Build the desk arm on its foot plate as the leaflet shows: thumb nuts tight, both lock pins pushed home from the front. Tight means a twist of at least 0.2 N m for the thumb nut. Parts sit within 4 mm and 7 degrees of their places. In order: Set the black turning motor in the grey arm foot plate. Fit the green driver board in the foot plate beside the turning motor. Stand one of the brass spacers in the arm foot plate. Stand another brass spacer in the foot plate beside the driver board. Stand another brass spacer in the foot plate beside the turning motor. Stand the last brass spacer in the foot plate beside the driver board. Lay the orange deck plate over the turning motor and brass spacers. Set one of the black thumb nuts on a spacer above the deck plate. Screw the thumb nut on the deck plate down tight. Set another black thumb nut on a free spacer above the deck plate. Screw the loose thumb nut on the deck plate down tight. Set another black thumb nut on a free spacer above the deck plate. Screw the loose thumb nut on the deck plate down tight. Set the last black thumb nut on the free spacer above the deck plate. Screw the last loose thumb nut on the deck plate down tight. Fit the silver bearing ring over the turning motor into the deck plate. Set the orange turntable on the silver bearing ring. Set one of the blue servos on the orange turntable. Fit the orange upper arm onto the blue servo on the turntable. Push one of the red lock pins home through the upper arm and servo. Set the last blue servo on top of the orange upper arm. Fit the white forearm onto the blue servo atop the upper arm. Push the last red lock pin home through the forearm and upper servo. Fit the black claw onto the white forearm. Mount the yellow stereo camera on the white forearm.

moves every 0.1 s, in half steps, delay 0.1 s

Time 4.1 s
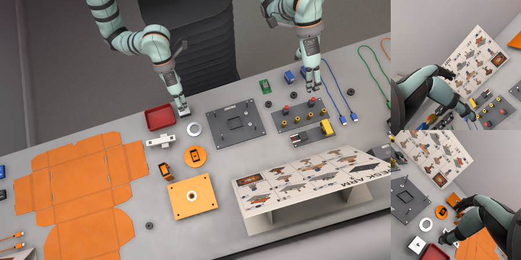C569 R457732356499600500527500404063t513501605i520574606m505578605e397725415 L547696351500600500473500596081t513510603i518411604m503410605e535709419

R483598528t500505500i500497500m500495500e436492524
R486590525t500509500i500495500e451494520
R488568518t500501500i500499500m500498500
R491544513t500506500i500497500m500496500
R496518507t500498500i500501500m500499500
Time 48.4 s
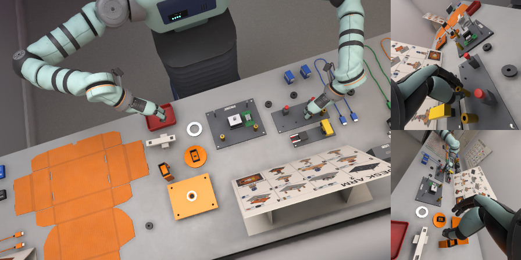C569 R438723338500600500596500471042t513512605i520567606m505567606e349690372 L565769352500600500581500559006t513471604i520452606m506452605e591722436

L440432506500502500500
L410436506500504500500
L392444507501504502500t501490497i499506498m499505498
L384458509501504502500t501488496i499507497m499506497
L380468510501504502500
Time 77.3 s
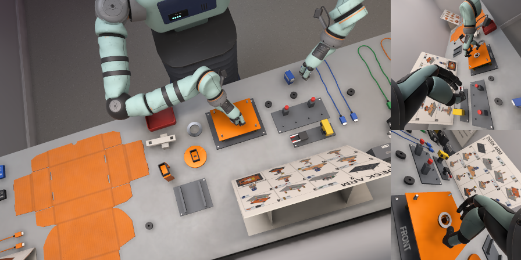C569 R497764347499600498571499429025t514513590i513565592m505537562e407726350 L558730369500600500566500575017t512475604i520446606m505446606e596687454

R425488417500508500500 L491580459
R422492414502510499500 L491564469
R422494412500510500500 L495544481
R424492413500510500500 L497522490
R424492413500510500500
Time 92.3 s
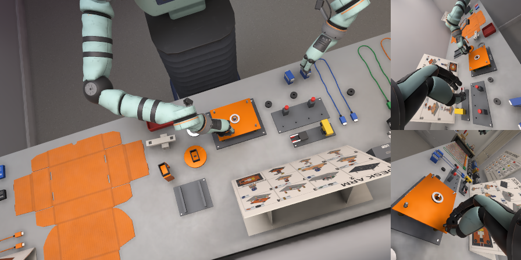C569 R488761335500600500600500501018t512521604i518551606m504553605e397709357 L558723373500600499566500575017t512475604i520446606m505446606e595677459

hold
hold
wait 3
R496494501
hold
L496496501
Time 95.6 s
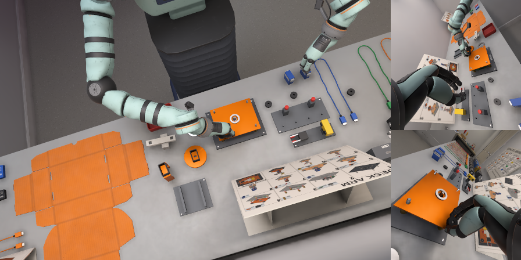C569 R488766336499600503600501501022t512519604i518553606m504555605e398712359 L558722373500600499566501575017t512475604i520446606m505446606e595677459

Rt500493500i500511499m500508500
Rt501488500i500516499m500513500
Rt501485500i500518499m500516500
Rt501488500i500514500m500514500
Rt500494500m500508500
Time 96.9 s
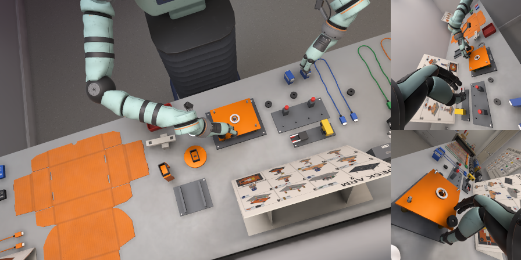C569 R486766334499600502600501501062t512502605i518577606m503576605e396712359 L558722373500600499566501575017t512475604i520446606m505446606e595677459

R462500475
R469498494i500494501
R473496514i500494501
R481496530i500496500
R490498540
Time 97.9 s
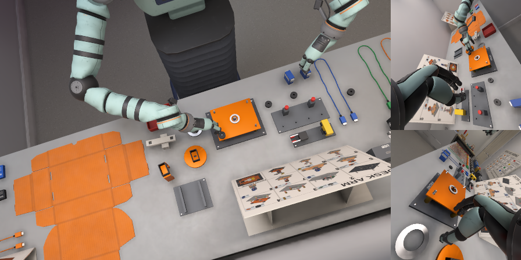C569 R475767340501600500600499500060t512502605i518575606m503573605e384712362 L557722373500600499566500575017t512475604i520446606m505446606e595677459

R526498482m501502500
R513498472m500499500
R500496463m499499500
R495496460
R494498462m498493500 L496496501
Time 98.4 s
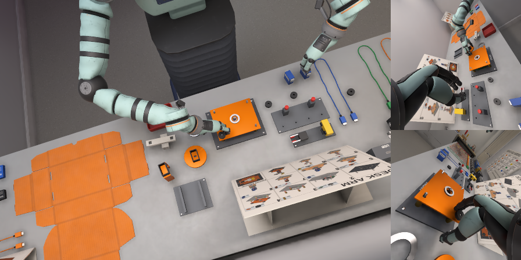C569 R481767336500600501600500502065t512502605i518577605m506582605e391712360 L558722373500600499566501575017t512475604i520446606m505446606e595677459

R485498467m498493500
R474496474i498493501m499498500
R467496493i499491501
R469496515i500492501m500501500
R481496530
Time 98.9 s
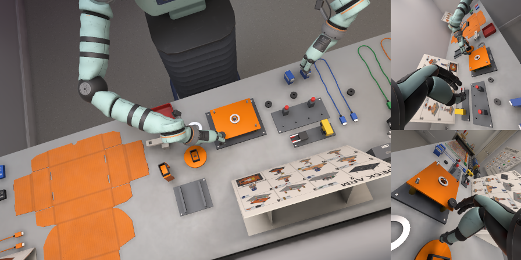C569 R477767329500600501600500501062t512502605i517577605m503575605e390712360 L558722372500600499566501575017t512475604i520446606m505446606e595677459

R492498538i501500500
R499498540i500503500
R502498543500500500500
R511500540m502505501
R523502529m502507501
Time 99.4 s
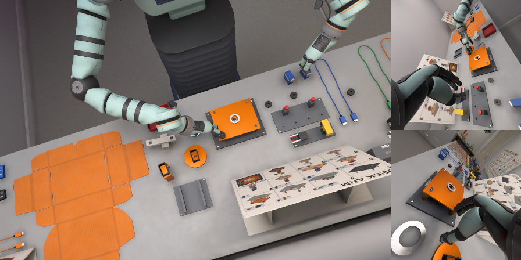C569 R474766338501600500600499500059t512502605i517575606m501571605e383712362 L558722372500600499566500575017t512475604i520446606m505446606e595677459

R529500507m502508501
R527498484m501503500
R515498471m500500499
R502496462
R495496460m498497500
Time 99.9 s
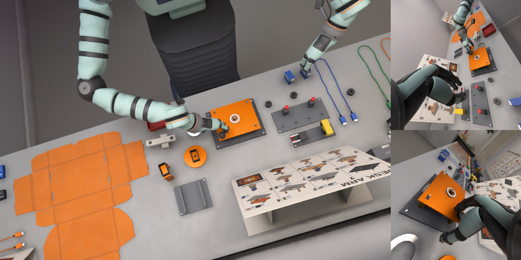C569 R481767339500600501600500501064t512502605i517576606m506580605e390713361 L558722373500600499566501575017t512475604i520446606m505446606e595677459

R492498463m498494500
R484498465m498494500
R474496474i498493500m499498500
R469496494i499491500
R471496514i500494500m501501500
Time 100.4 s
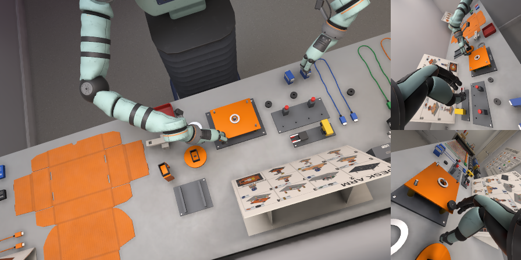C569 R479767329500600501600500501063t512502605i517579605m503576605e391712360 L558722373500600499566501575017t512475604i520446606m505446606e595677459

R481496528i501498500
R492498538i501501500
R497498542i501503500
R502498543
R513500540
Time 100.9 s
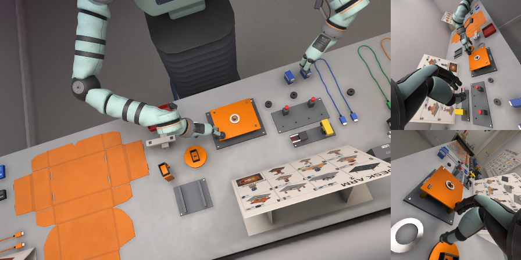C569 R474767336500600500600500500060t512502605i518575605m502573605e384712362 L558722373500600499566501575017t512475604i520446606m505446606e595677459

R523500529m502506501
R529500507m501507501
R528498482m500502500
R526498466m499500500
R521496457m499499500
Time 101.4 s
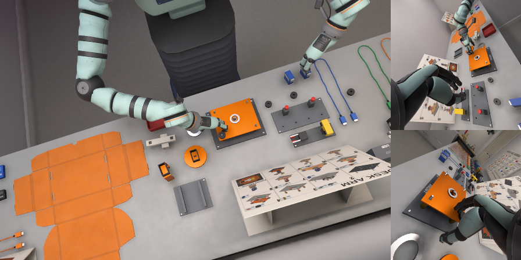C569 R480767340500600500600500501063t512502605i518576605m505578605e389713361 L558722373500600499566501575017t512475604i520446606m505446606e595677459

R510496470m498497500
hold
Rm500499500
hold
hold
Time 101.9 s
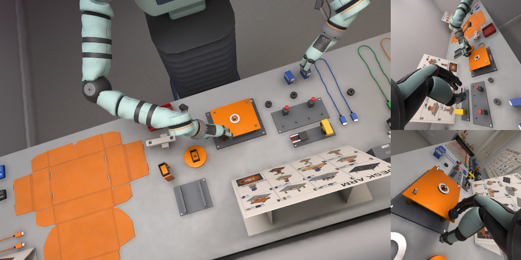C569 R483767334500600500600500501062t512502605i518576605m503576605e394712360 L558722373500600499566501575017t512475604i520446606m505446606e595677459

hold
R500498500
hold
R499498502
hold
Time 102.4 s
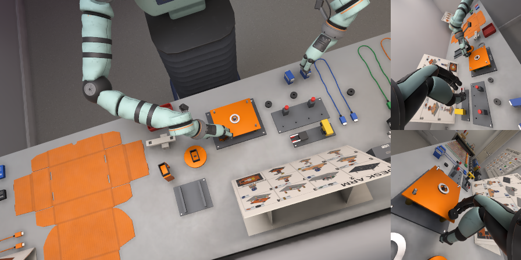C569 R484767334500600500600500501062t512502605i518576605m503576605e394712360 L558722373500600499566501575017t512475604i520446606m505446606e595677459

hold
hold
R485498492
R474496482
R471496477
R468498476i499496501
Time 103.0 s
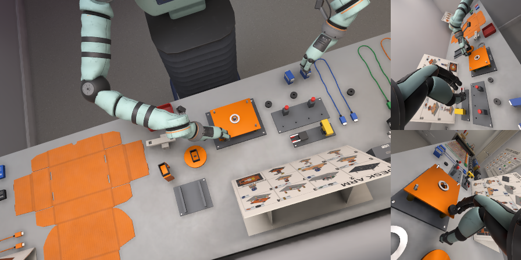C569 R481767331500600500600500501065t512502605i519582604m503576605e393712360 L558722373500600499566501575017t512475604i520446606m505446606e595677459

R469498492i499493502
R471496514i500494501
R481496528
R492498538i500499500
R497498542
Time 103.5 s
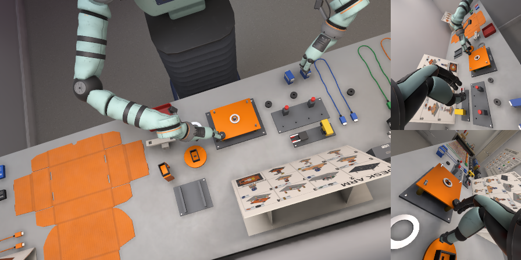C569 R474767333500600500600500501061t512502605i517574606m503576605e387712361 L558722373500600499566501575017t512475604i520446606m505446606e595677459

R502498543i500502500
R513500540i500502500m502504500
R524500529m502507501
R529500507501498502500
R524498483m500502500
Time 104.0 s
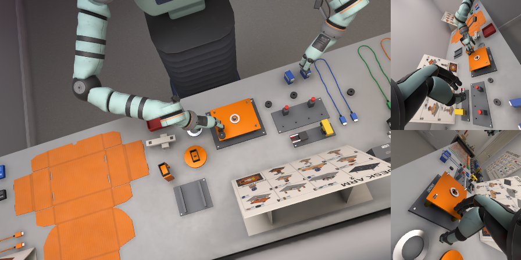C569 R478767341500600500600500501062t512502605i517576606m504577606e385713362 L558722373500600499566501575017t512475604i520446606m505446606e595677459

R512496470
R501496460
R497496459m498496500
R492498463m498493500
R483498467i498495500m498494499
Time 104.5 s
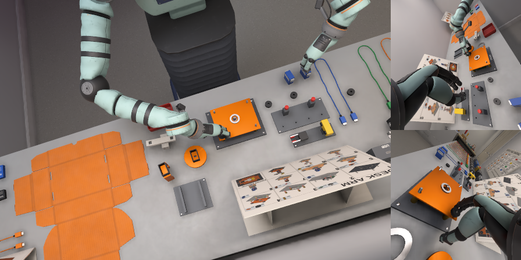C569 R481767333500600501600500502066t512502605i519582605m504579605e392712360 L558722373500600499566501575017t512475604i520446606m505446606e595677459

R474496474i498492501m499498500
R469496492i499491501m500501500
R471496514i500494500
R481496530i501500500
R492498538
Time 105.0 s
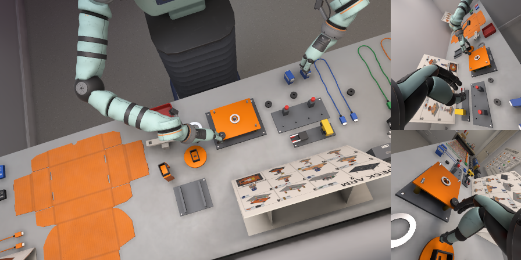C569 R475767331500600500600500501061t512502605i517574605m503577605e388712361 L558722373500600499566501575017t512475604i520446606m505446606e595677459

R497498540i501503500
R501498541
R513500540i500501500
R524500529m502505501
R529500507m502506501
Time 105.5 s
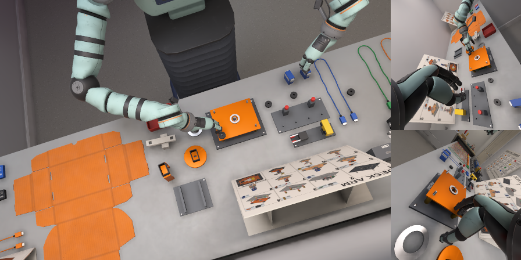C569 R476767341500600500600500500061t512502605i518577605m503574605e384713362 L558722373500600499566500575017t512475604i520446606m505446606e595677459

R525498485m501502500
R512498470
R501496460
R497496459m496497500
R492498463m497493500
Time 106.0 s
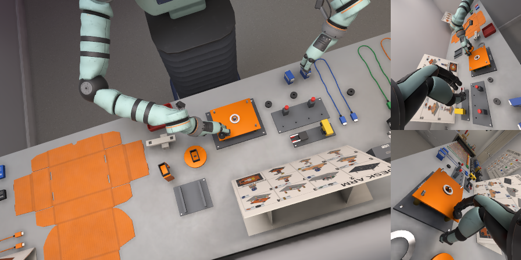C569 R481767335500600501600500502066t512502605i519579605m506582605e391713360 L558722373500600499566501575017t512475604i520446606m505446606e595677459

R483498467i498495500m498494500
R474496474i497492501m500498500
R469496492i498490501
R471496514m500501500
R481496530i501500500m500501500
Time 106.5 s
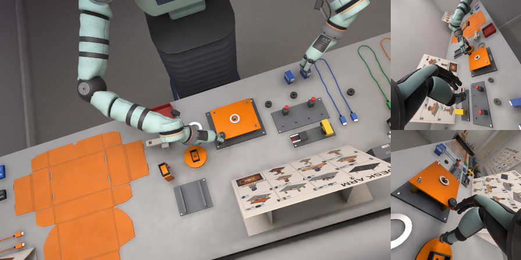C569 R476767329500600500600500501061t512502605i517575605m503576605e390712360 L558722373500600499566501575017t512475604i520446606m505446606e595677459

R492498538i501502500
R497498540
R501498541i501503500
R511500539i500501500
R523500529m502505501
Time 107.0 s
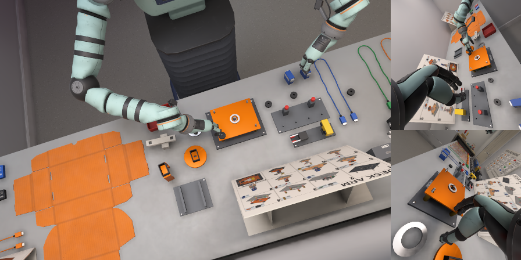C569 R474767339500600500600500500060t512502605i518576605m502572605e384712362 L558722373500600499566500575017t512475604i520446606m505446606e595677459

R529500507m502506501
R528498482m501502500
R526496466
R523496456
R512498468m498498500
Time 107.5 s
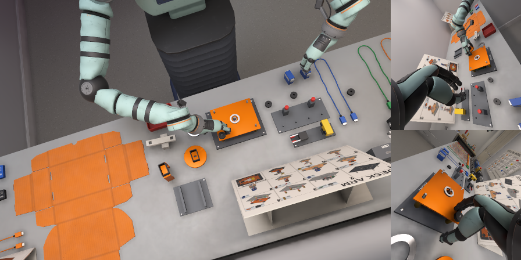C569 R482767336500600500600500501063t512502605i518577605m505579605e391713360 L558722373500600499566501575017t512475604i520446606m505446606e595677459

Rm498498500
Rm499499500
hold
hold
hold
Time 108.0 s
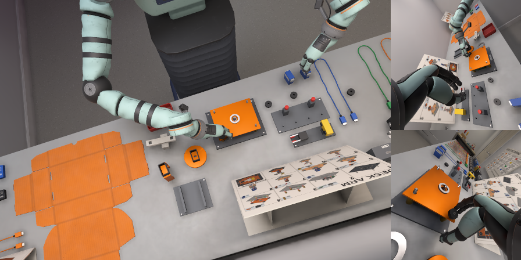C569 R483767334500600500600500501062t512502605i518577605m503577605e394713360 L558722373500600499566501575017t512475604i520446606m505446606e595677459

R507498502500466500500t500505500i500495500m500495500
R516496504500434500500t500510500i500489500m500489500
R514496505500424500500t500511500i500489500m500488500
R510496506500422500500t500510500i500489500m500488500
R510496506500422500500t500508500i500495500m500495500
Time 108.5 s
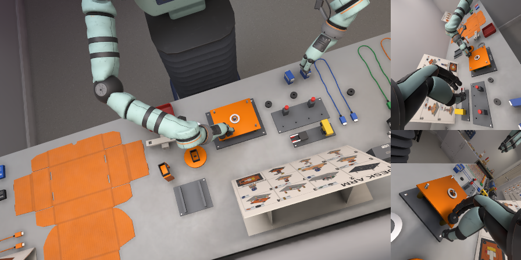C569 R486767334500600500588500547042t513511605i518566606m503566606e404712358 L558722373500600499566501575017t512475604i520446606m505446606e595677459

R507498504500422500500t500503500i500496500m500496500
R502498501500422500500t500503500i500498500
R499496502498428501500t500504499i500495499m500497499
R497496503499456502500t501514497i500489498m500494499
R495496504499486502500t502523493i500484495m500491497
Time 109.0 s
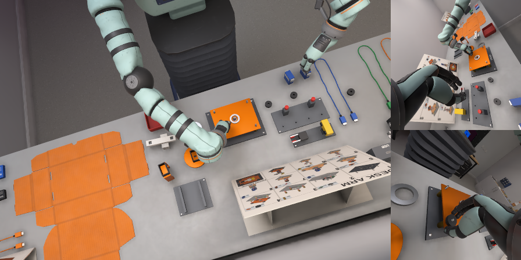C569 R488767335501600501538499593028t513519604i518558605m503559605e430707360 L558722373500600499566501575017t512475604i520446606m505446606e595677459

Rt500498501i500502501m500499501
Rm500497501
R497496503t501504500i499497500m500500501
Rt502518495i499487497m500494498
Rt503527489i499481493m501492496
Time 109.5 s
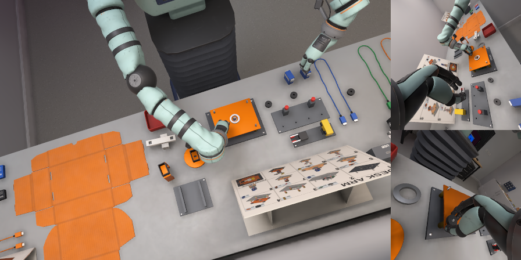C569 R488767335500600500535500594020t513522604i517556605m503554605e432706361 L558722373500600499566501575017t512475604i520446606m505446606e595677459

Rt502519494i500487496m500494498
hold
Rt501520493i500487495m500494498
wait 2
R499496502500540500500
R501496502500580500500
R498496501499592498500t501522492i499486495e391526489
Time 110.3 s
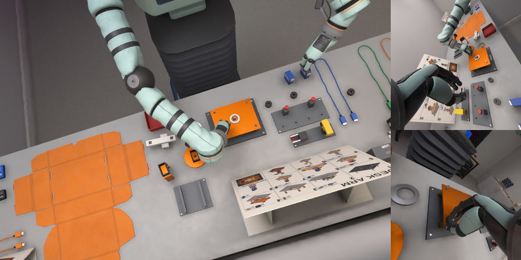C569 R488767335499600500547501588017t513524604i519554605m503552604e427707360 L558722373500600499566501575017t512475604i520446606m505446606e595677459

R498496501499594498500
R500498500499594498500t502524490i498484494m501494497
R500498500499594498500t503525490m501493497
R500496500501594498500
R500496500501592498500
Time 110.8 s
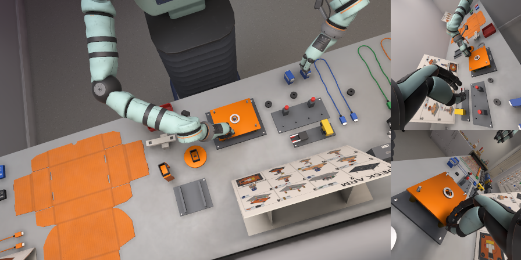C569 R488768335499600499598501518017t512524604i518554605m504553604e401712358 L558722373500600499566501575017t512475604i520446606m505446606e595677459

R500498500499592498500
R500498500499594498500
R499496498500594500500
R499496496498592501500
R499496496498578501500t506526489
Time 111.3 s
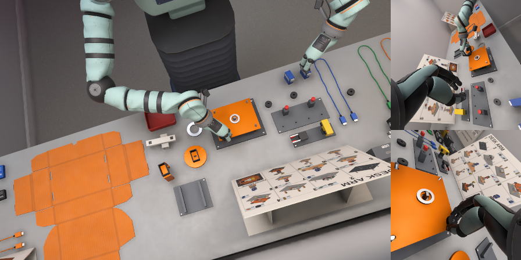C569 R488767335500600501576501435017t511524604i518553605m504553605e397717362 L558722373500600499566501575017t512475604i520446606m505446606e595677459

R499496496498562501500
R497496497499556502500
R497496497499554502500
R498496499499552502500
R495496497499552502500t509527489i499486495
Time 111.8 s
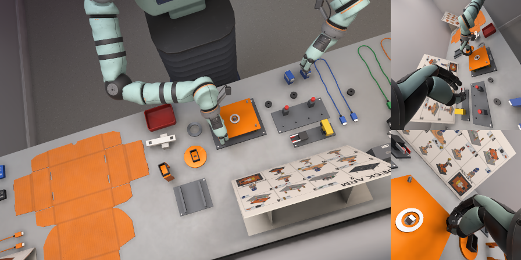C569 R488767334501600501525500403017t509523604i518552604m504553605e407726368 L558722373500600499566501575017t512475604i520446606m505446606e595677459

R496496499499554502500
R498496501499550502500t512527489i499487495
R498498501501530502500
Rt514527489m500494498
hold
